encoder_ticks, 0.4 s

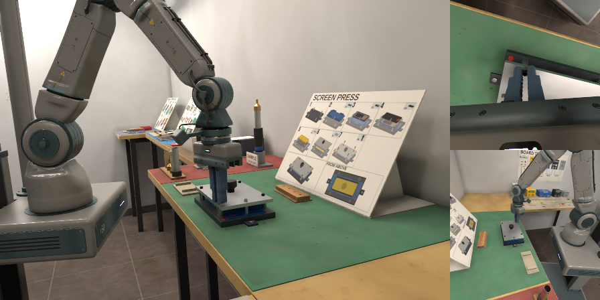R joints -2 21 -21 124 12 37 -66, 446 -112 58, 0 0 -100, -61 79 0, 7. Torso joints 445. Base. Camera 430 -882 283, 4 99 -16, 100 -5 -6
2023,2282,1805,3457,2188,2474,1302,7,445,0,0,2048

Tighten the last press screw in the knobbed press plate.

1915,2303,1675,3456,2274,2491,1838,0,445,0,0,2048
